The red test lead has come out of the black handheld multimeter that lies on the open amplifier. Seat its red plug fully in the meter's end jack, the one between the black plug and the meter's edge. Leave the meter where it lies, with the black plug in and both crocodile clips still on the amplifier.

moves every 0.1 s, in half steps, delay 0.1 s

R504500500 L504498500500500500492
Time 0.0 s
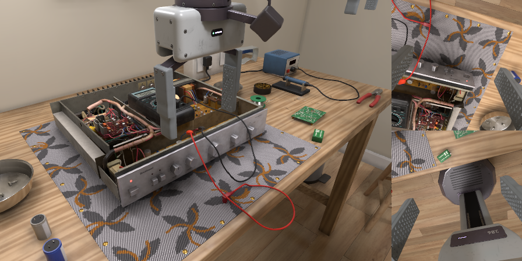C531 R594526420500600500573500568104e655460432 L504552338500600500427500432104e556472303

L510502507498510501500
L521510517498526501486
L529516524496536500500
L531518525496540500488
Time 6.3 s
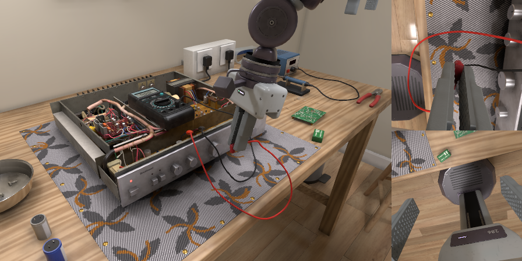C531 R594526420500600500573500568104e655460431 L519579359480598491457500590008e542483313

L469424552501540502500
L460444567501540502500
L457464577499538503500e494496558
L456484586498540501500e479512569
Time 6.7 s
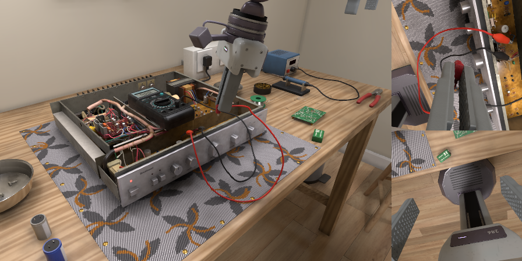C531 R595526420500600500573500568104e655460431 L512565371478598497484500599008e547476316

L457496588501540502500e472524568
L460506589501540502500e472528568
L461514587501540502500e472534568
L464524585501540502500e474540567
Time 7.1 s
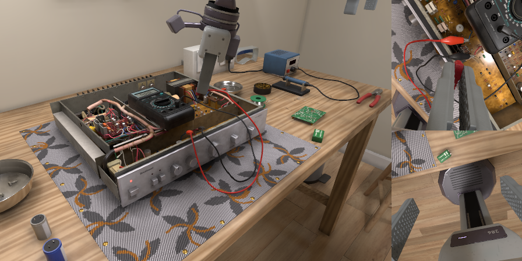C531 R594526420500600500573500568104e655460431 L503565389478598502512500599008e542480330

L467532577503536501500e473546561
L474532563503522501500e473550550
L483528543501510502500e475548540
L493518523e482534524
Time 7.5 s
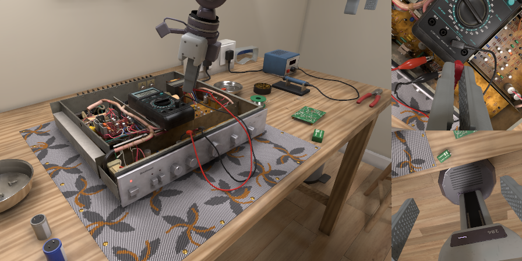C531 R594526421500600500573500568104e655460431 L496571403479598507532499595008e537488342

Le492518510
hold
hold
hold
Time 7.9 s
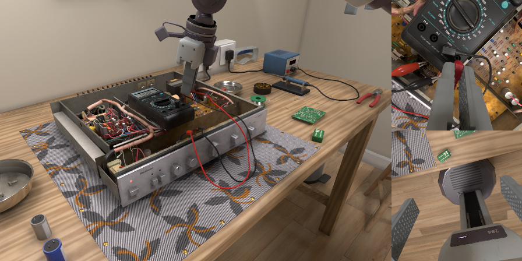C531 R594526420500600500573500568104e655460431 L495572405479597507532500595008e534492345

hold
hold
hold
hold
L504504498
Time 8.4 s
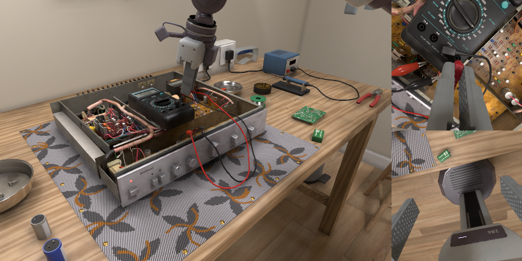C531 R594526420500600500573500568104e655460431 L495572405479597507532500595008e534492345

L502512499
L502520499
L503522501
L504518498
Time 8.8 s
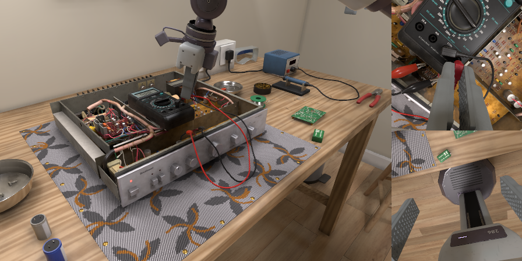C531 R594526420500600500573500568104e655460431 L495576405479597507532500595008e534493345

L504514498
L502514499
L503514501
L503516501
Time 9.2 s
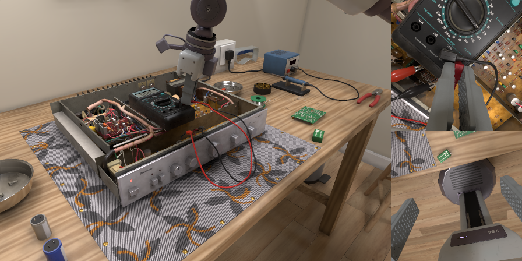C531 R595525420500600500573500568104e655460431 L495579405478597508532500595008e533495345

L501524502
L500530500499500498500
L498534501
L498536501
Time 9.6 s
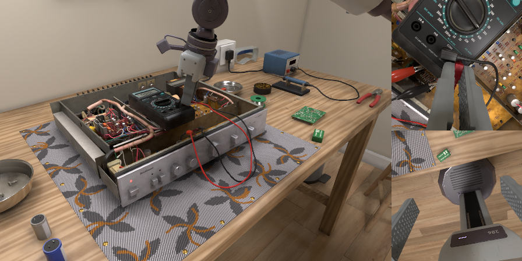C531 R595525420500600500573500568104e655460431 L495579405477597508532499595008e532495345

L498534501
L500524500498500496500
L502512499
L503502501
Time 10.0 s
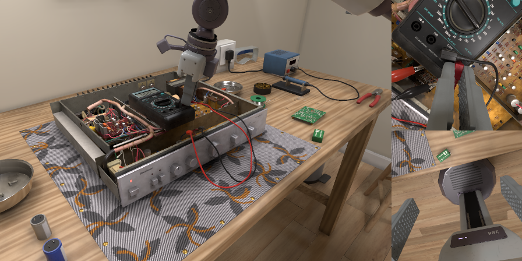C531 R595526420500600500573500568104e655461432 L495579405477597508532500595008e532496345

L503494501
L503492501
hold
hold
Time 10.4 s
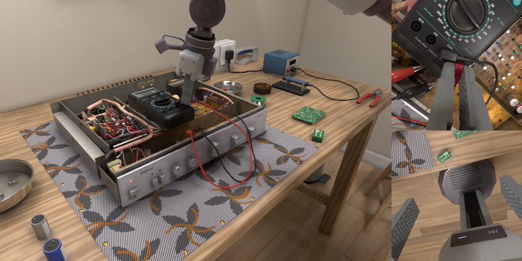C531 R594526421500600500573500568104e655460431 L495579405479598507532500595008e533495345

hold
hold
hold
L502498499
L502500499501500502510
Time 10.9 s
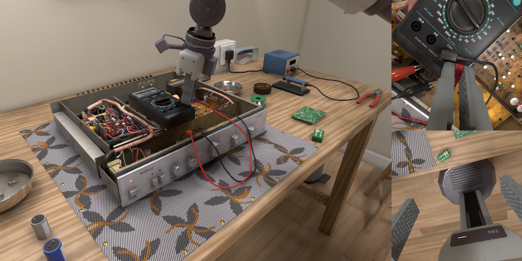C531 R594526420500600500573500568104e655460431 L495579405479598507532500595008e533495345

L504500500
L504500500
hold
L502496499
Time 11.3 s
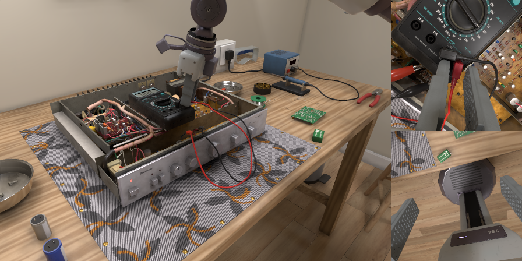C531 R594525420500600500573500568104e655460431 L495579405479597508532499595018e533495345

L502480499
L502462499501500502508
L502444499502500504500
L502436499503500507522
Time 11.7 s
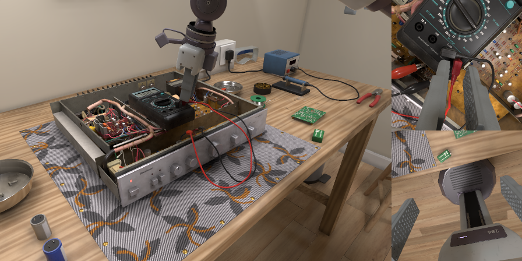C531 R594526420500600500573500568104e655460431 L495574405478597508532499595018e534493345

L500432500506500508500
L499434498507500510535
L497434499508500512500e512480483
L497436499508500512540
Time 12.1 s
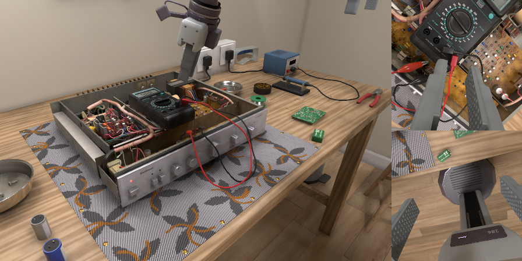C531 R594526420500600500573500568104e655460431 L494559405471595513532497595032e538485340

L497438497508500512533
L497444497507500510500
L501464497
hold
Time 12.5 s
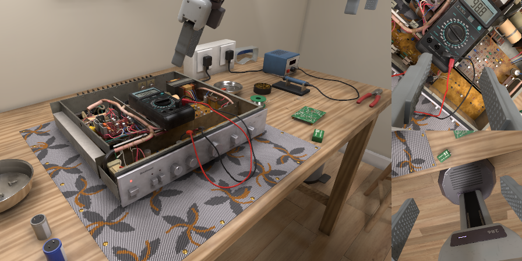C531 R594525420500600500573500568104e655460431 L493549404465592517532495595065e541482336

hold
hold
L502498499501500502500
hold
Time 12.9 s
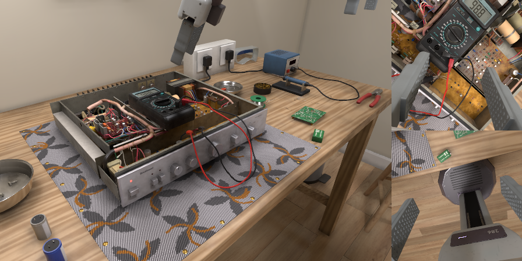C531 R594526421500600500573500568104e655460431 L493549404465592517532495595065e541482336

hold
hold
hold
hold
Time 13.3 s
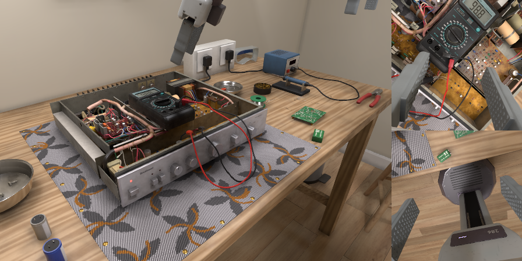C531 R594526420500600500573500568104e655460431 L493549404465592517532495595065e541482336

hold
hold
hold
hold
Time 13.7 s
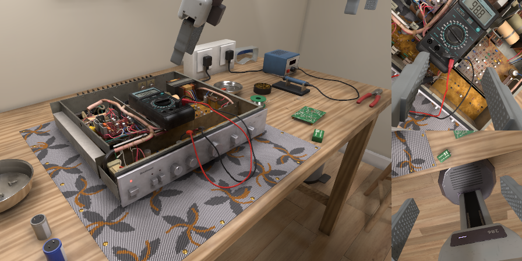C531 R594526420500600500573500568104e655460431 L493549404465592517532495595065e541482336

hold
hold
hold
hold
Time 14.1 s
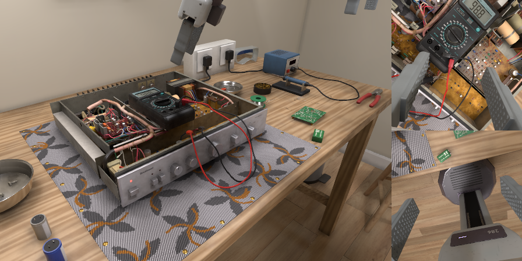C531 R594526420500600500573500568104e655460431 L493549404465592517532495595065e541482336

done
